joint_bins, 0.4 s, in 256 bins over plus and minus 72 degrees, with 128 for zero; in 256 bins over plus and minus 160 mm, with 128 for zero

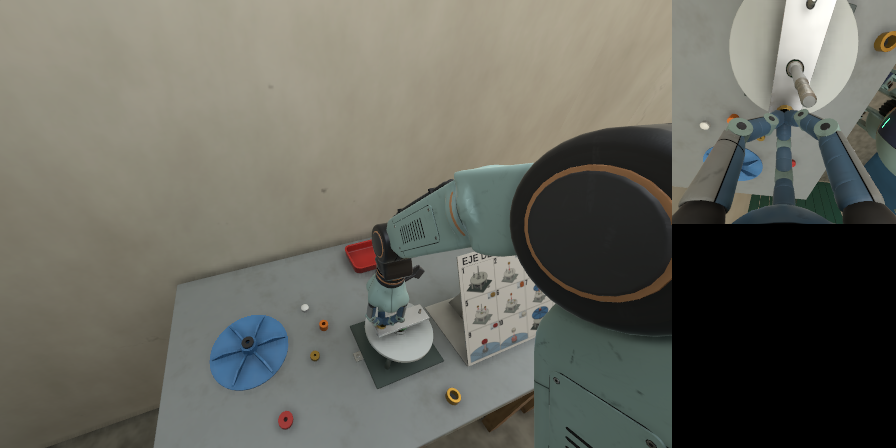R joints -6 14 116 -2 41 -167, 408 45 151, 1 -1 -100, -100 10 -1, 0, tips 0 -7 147, 6 4 147, -6 3 147. Torso joints 278. Base. Camera 58 200 721, 79 -9 -61, -12 -99 0

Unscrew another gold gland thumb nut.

128 127 128 128 129 128 0 128 128 128 128 128 128 128 128 128 128 128 128 128
